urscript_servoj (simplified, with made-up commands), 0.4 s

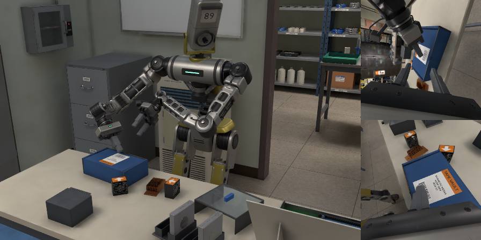R joints 33 38 -29 91 -98 75 -52, 499 -154 106, 18 68 -71, 97 -25 0, 0. L joints 45 -10 -85 103 -16 -107 -13, 383 -138 165, 86 -7 -50, -50 4 -87, 50. Torso joints 458. Base. Camera 1736 913 791, -81 -49 -32, -51 86 -1
right: servoj([0.5762, 0.6571, -0.5051, 1.5841, -1.7086, 1.3092, -0.9059])
right: rq_move(255)
left: servoj([0.7788, -0.1822, -1.4921, 1.7937, -0.2877, -1.8692, -0.2263])
left: rq_move(139)
set_torso([0.458])
set_base([0.000, 0.000, 0.0000])

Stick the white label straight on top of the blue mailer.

right: servoj([0.6831, 0.7495, -0.4090, 1.6238, -1.5969, 1.4759, -0.8456])
right: rq_move(132)
set_base([0.000, 0.000, -0.0001])
